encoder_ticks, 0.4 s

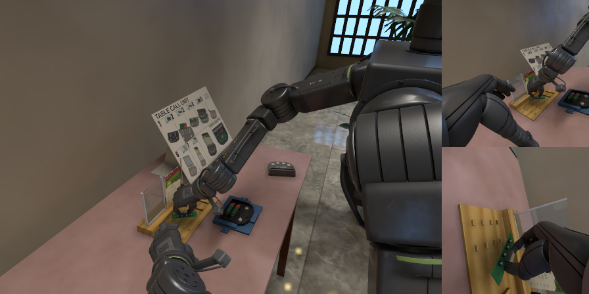R joints 66 15 -112 83 14 -57 65, 541 -10 47, 27 -31 -91, 81 58 5, 7, tips 12 26 104, 14 55 106, 5 37 54, -8 34 49, -18 33 44. L joints -21 25 15 124 79 -61 -21, 379 198 181, 9 -62 -78, -86 34 -36, 81, tips 13 10 103, 18 -89 104, 3 -89 105, -11 -90 102, -24 -88 86. Torso joints 831. Base. Camera 121 520 630, 43 -77 -47, -88 -48 0
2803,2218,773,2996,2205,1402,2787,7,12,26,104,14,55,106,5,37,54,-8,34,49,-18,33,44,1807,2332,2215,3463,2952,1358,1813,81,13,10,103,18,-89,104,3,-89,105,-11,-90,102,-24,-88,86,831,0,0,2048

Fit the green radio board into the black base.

2890,2437,652,3285,2069,1554,2669,0,15,45,97,16,35,99,5,38,53,-9,35,47,-18,34,44,1807,2332,2215,3462,2952,1358,1813,81,13,10,103,18,-89,104,3,-89,105,-11,-90,102,-24,-88,86,831,0,0,2048
